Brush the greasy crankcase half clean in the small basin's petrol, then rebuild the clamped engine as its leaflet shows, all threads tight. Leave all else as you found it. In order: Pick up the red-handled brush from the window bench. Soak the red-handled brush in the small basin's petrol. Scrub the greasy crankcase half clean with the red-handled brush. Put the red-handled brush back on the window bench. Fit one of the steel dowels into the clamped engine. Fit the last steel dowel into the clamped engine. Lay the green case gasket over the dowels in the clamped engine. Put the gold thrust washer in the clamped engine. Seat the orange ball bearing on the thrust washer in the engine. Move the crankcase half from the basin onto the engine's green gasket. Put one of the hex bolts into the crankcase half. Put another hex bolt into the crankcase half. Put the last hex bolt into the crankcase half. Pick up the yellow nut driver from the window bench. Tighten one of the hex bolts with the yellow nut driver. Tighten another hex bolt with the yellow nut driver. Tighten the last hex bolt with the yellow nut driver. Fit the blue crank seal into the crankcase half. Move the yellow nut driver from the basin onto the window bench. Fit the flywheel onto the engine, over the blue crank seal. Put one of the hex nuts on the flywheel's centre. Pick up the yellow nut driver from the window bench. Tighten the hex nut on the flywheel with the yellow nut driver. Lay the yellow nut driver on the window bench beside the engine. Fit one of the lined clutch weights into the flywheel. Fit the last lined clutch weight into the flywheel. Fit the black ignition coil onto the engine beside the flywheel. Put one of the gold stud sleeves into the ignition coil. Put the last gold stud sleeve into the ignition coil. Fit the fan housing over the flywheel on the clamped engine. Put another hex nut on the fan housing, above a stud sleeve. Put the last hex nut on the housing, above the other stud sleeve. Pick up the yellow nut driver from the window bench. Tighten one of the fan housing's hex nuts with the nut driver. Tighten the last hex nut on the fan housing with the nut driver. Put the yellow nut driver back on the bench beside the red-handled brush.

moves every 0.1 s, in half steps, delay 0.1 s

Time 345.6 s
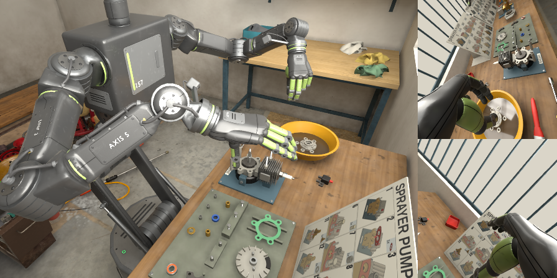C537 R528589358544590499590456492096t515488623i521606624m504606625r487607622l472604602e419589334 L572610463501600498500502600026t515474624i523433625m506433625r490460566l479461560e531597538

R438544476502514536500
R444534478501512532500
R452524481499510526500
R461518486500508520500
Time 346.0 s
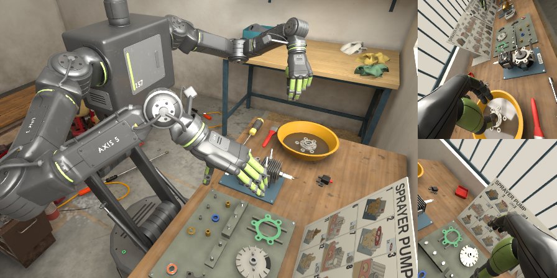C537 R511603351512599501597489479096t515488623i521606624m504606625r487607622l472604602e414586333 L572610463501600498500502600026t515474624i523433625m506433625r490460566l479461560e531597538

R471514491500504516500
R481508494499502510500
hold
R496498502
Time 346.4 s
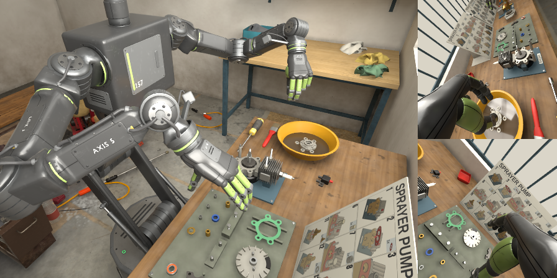C537 R505606349500600500597500476096t515488623i521606624m504606625r487607622l472604602e412585333 L572610463501600498500502600026t515474624i523433625m506433625r490460566l479461560e531597538

hold
hold
hold
hold
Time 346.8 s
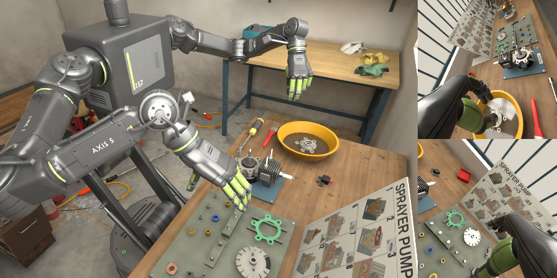C537 R504606349500600500597500475096t515488623i521606624m504606625r487607622l472604602e412585333 L572610463501600498500502600026t515474624i523433625m506433625r490460566l479461560e531597538

hold
R498496502
hold
hold
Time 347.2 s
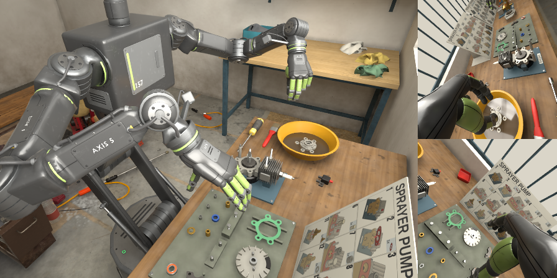C537 R504606349500600500597500475096t515488623i521606624m504606625r487607622l472604602e412585333 L572610463501600498500502600026t515474624i523433625m506433625r490460566l479461560e531597538

hold
Rm500498500
Ri498500500m500481499r500489501l500498501
Ri496500500m500456485r500458494l502476507
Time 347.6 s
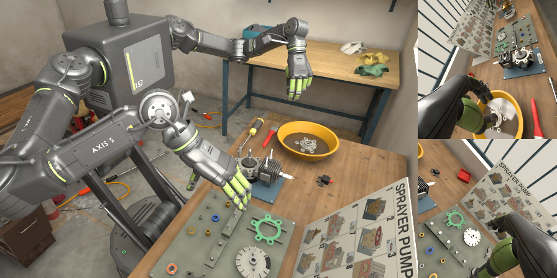C537 R504606349500600500597500475096t515488623i521606624m504606625r487607622l472604602e412585333 L572610463501600498500502600026t515474624i523433625m506433625r490460566l479461560e531597538

Ri495500500m502446462r502437467l506446496
Rm502461457r503452448l507440468
Ri498500500m502484471l504464455
Rl501491466
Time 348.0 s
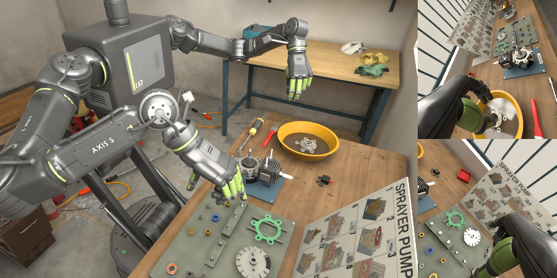C537 R504606349500600500597500475073t515488623i516604624m506547590r489542588l477548596e412585333 L572610463501600498500502600026t515474624i523433625m506433625r490460566l479461560e531597538

Rm500499494l500501488
Rt500501500i500499500m500500496r500500495l501501494
R498516500t500512501i500489501
R498544500500500498500t500515501i500487501
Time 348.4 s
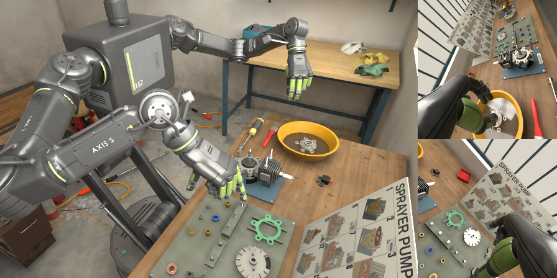C537 R504606349500600500597500475071t515488623i515605624m506543576r490540569l479539562e412585333 L572610463501600498500502600026t515474624i523433625m506433625r490460566l479461560e531597538

R498572500t500513498i500485494m500500499
R496590502498500496500t500511492i500486486
R496598502499500494500t501512484i501488484
R496600502499500494500t500510486i501490490
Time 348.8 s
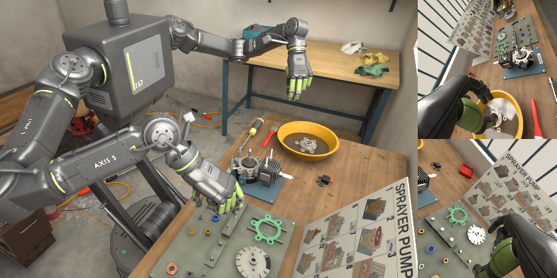C537 R505621349501600500597499475042t515506621i515584618m506543574r490540566l479539559e408590334 L572610463501600498500502600026t515474624i523433625m506433625r490460566l479461560e531597538

R496600502498500496500t500511490i501490496
R498600502498500496500t501511496i501490499
R498588502498500496500t502511499i501495500
R496572502498500496500t501509500i500495500
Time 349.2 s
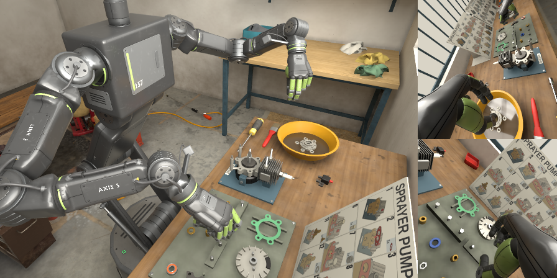C537 R504644349504600499597496475020t516521606i517570608m506543574r490540566l479539559e404597337 L572610463501600498500502600026t515474624i523433625m506433625r490460566l479461560e531597538

R496544502i500495500
R498516502t499496500i500496499
Rt500504497i502489495m500500498r500501498l500501498
Rt500501500i500499500m500501500r500501500l500500501
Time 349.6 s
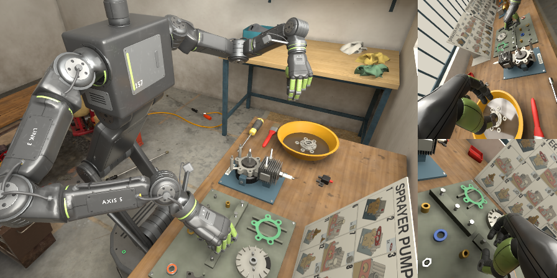C537 R504654349506600499597494475010t517529607i518564608m506543574r490540566l479539559e402601339 L572610463501600498500502600026t515474624i523433625m506433625r490460566l479461560e531597538

R498498500t501502500l500500501
R504504498500500498500r500500501
R517514496503500494500m500500501
R518522498
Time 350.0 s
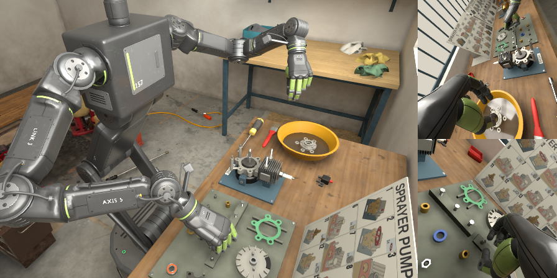C537 R505655348507600498597493475008t518530606i518563608m506544574r490541566l479539560e403602339 L572610463501600498500502600026t515474624i523433625m506433625r490460566l479461560e531597538

R508526501
R500518502
hold
hold
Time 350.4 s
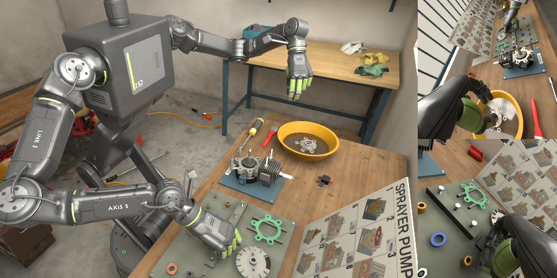C537 R508659348509600500596492475008t518531605i518563608m506544574r490540566l479539560e404604340 L572610463501600498500502600026t515474624i523433625m506433625r490460566l479461560e531597538

R498504500t500499502
hold
Rt500499503
R498502500
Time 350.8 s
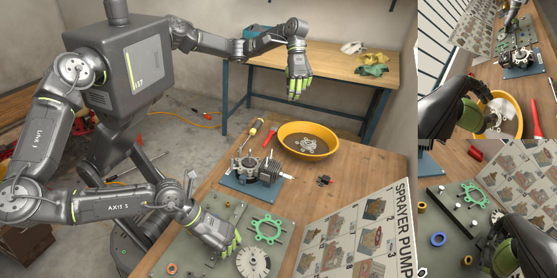C537 R508659348509600500596492475008t518531605i518563608m506544574r490540566l479539560e404604340 L572610463501600498500502600026t515474624i523433625m506433625r490460566l479461560e531597538

hold
R496502500
hold
hold
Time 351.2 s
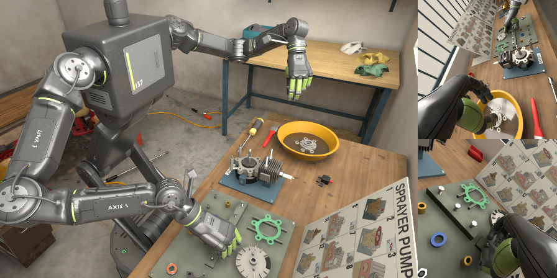C537 R508659348509600500596492475008t518531606i518563608m506544574r490540566l479539560e405604340 L572610463501600498500502600026t515474624i523433625m506433625r490460566l479461560e531597538

R496502500t500498502
hold
R496500500
hold
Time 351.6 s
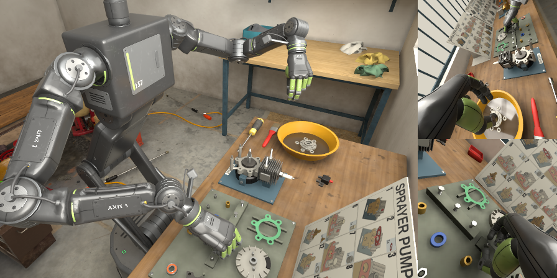C537 R508659348509600500596492475008t518531607i518563608m506544574r490540566l479539560e404604340 L572610463501600498500502600026t515474624i523433625m506433625r490460566l479461560e531597538

hold
Rt500504500i501495500
hold
R496502500t500504499i501495500
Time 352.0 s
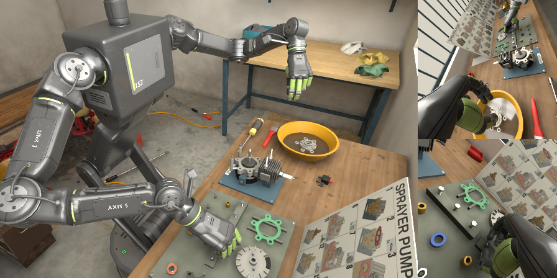C537 R508659348509600500596492475007t518531607i518562608m506544574r490540566l479539560e404604340 L572610463501600498500502600026t515474624i523433625m506433625r490460566l479461560e531597538

Ri500495500
Rt500502500i500495500
Rt500498501i500495500
Rt500499500i500499499
